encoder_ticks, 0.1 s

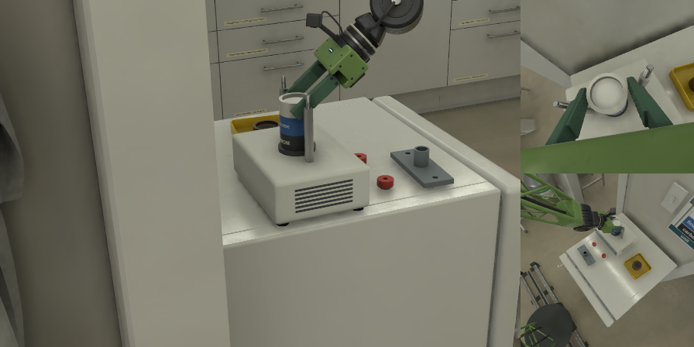R joints 2 41 107 -134 22 -30, 996 -98 161, 70 -29 -65, -39 -92 0, 65. Torso joints 664. Base. Camera 1713 962 627, -47 -78 -42, -84 54 -4
2072,2512,3270,523,2294,1707,65,664,0,0,2048

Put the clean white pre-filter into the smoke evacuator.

2072,2512,3269,524,2293,1706,68,664,0,0,2048
